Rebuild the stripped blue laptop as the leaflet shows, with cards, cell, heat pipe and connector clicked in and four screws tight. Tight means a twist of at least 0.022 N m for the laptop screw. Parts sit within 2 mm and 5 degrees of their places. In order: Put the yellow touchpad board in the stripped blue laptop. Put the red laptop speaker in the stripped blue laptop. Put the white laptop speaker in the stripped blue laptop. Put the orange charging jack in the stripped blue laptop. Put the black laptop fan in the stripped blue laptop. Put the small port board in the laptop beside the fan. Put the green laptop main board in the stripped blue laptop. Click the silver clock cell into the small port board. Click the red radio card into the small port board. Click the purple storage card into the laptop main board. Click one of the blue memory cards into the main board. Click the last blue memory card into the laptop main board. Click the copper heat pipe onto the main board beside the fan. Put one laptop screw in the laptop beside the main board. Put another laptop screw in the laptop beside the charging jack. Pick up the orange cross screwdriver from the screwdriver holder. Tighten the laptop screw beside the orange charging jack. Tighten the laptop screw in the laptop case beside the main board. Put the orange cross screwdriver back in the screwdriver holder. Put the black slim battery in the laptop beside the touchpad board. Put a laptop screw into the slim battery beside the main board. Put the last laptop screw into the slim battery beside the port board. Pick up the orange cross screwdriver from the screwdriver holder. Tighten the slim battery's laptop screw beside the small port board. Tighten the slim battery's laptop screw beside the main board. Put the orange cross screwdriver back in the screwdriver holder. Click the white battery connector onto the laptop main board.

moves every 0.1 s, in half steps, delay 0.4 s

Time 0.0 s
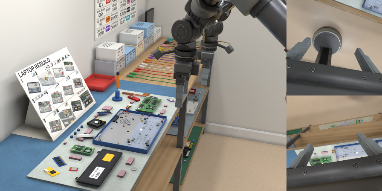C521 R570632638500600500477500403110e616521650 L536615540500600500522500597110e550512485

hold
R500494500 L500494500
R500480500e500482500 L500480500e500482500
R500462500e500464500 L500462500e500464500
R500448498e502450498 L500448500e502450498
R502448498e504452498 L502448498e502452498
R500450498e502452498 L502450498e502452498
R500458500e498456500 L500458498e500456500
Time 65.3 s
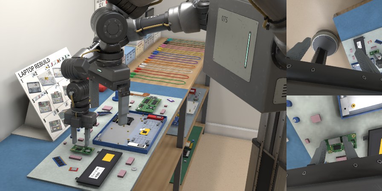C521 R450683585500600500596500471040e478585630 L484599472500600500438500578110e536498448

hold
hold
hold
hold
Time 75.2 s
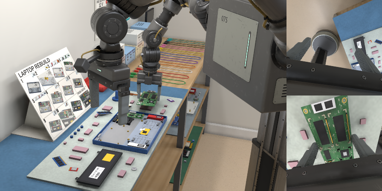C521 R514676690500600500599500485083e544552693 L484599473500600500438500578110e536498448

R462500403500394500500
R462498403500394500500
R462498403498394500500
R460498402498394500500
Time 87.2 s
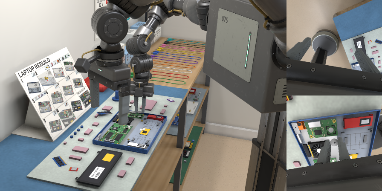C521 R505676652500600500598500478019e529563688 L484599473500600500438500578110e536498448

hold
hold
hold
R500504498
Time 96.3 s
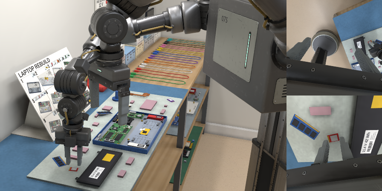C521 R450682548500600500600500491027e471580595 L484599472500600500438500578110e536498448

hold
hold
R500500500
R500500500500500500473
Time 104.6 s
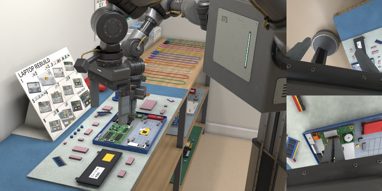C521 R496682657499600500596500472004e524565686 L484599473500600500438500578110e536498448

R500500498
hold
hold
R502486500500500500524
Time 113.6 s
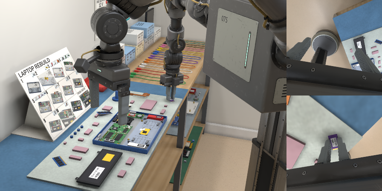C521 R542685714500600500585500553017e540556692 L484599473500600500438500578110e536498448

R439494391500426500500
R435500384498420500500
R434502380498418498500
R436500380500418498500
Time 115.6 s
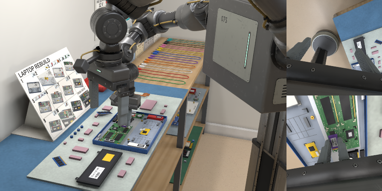C521 R490677619499600501405499530017e508584672 L484599472500600500438500578110e536498448

hold
R502504498
R502508496500498500500
R502514496
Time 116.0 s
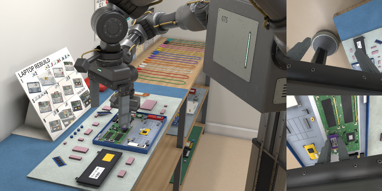C521 R490679618500600500404500529017e507585671 L484599473500600500438500578110e536498448

R502514496
R502514498
R500512500
R500510500
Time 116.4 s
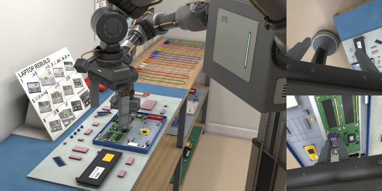C521 R490680618500600500404500528017e507586671 L484599473500600500438500578110e536498448

R500506500
hold
hold
R500502500
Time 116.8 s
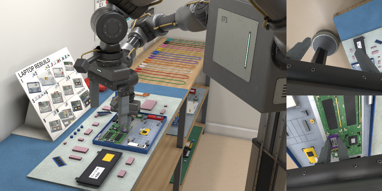C521 R490683618500600500404500528017e507588670 L484599473500600500438500578110e536498448

R500500500
hold
hold
R500500500500500500515
R500500500500500500507
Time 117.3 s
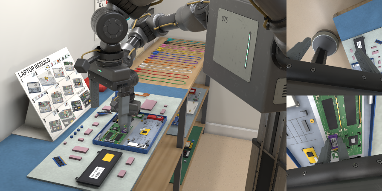C521 R490683618500600500404500528017e507588670 L484599472500600500438500578110e536498448

hold
hold
hold
hold
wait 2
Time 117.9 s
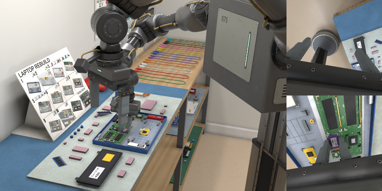C521 R490683618500600500404500528024e507588670 L484599473500600500438500578110e536498448

R500494500
R500488500
R500476498
R502468500
R505464512
R512468529500500500483
R523480558
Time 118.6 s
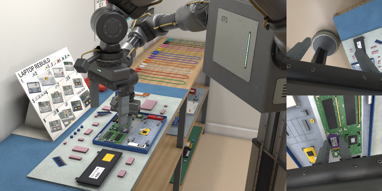C521 R490682618500600500404500528024e507587670 L484599473500600500438500578110e536498448

R533492585
R541500608
R546502618
R543506612
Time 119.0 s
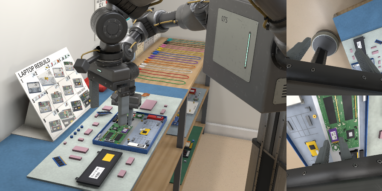C521 R491675620500600500404500528024e509583673 L484599472500600500438500578110e536498448

R536510593
R525516564
R515516539
R507512517
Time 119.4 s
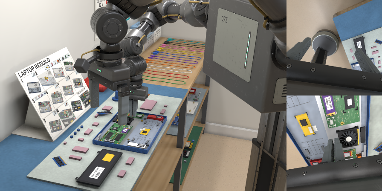C521 R499675640500600500404500528004e522570684 L484599473500600500438500578110e536498448

hold
hold
hold
hold
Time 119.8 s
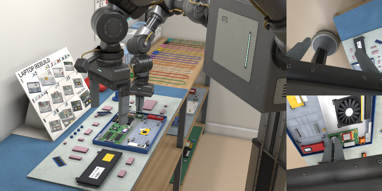C521 R504677654500600500404500528004e529562688 L484599473500600500438500578110e536498448

hold
R498510498
R498518498
R500522500
R500518500
R500514500
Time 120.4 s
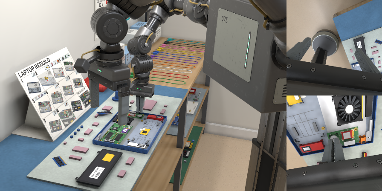C521 R505678655500600500404500528004e529562688 L484599473500600500438500578110e536498448

R500510498
R502506498
hold
R502504498
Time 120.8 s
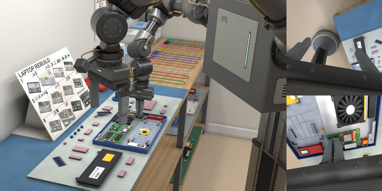C521 R504682655500600500404500528004e528565688 L484599473500600500438500578110e536498448

R502500498
hold
hold
hold
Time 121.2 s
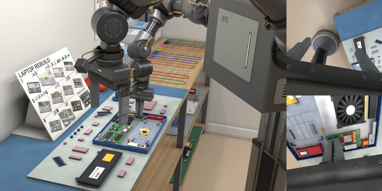C521 R504682655499600500404499528004e528565688 L484599472500600500438500578110e536498448

R500488500500500500522
R498474500
R490460503500506500500
R480460504498512502500
R453472512496524504500
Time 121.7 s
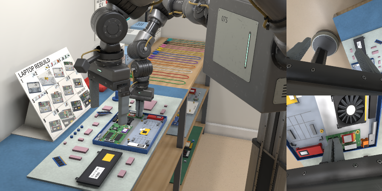C521 R504682655500600500404499528004e528565688 L484599473500600500438500578110e536498448

R428488520496538506500
R399498528493550507500
R387502533491558507500
R381502532489560507500
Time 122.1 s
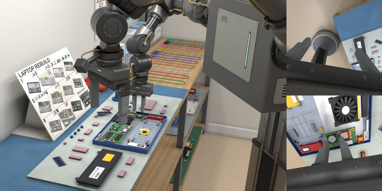C521 R502676655499600500405499532026e530561688 L484599473500600500438500578110e536498448

R389504529489558507500
R410514525492548505500
R436524519494534505500
R463524509496518504500
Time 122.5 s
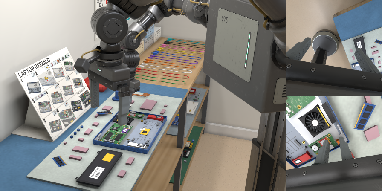C521 R485675660494600496420498560026e527563687 L484599473500600500438500578110e536498448

R486518505
R496510502
R502504500
hold
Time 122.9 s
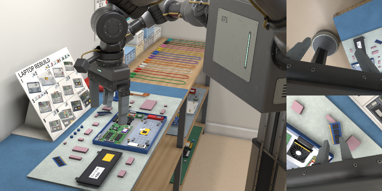C521 R466677665489599492444500583026e521571684 L484599473500600500438500578110e536498448

R502500500500502500500
R500500500
hold
hold
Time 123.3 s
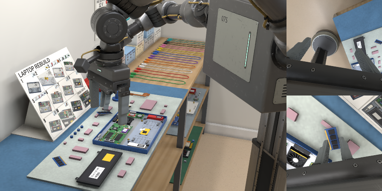C521 R464680666488599492447501585026e520573683 L484599473500600500438500578110e536498448

R500504498
R502510498
R502518498500498502500
R502522498
R502520498500500502500
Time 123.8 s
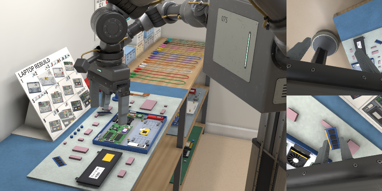C521 R464680666488599492447501585026e520573683 L484599473500600500438500578110e536498448

R500514498
R500506500
hold
hold
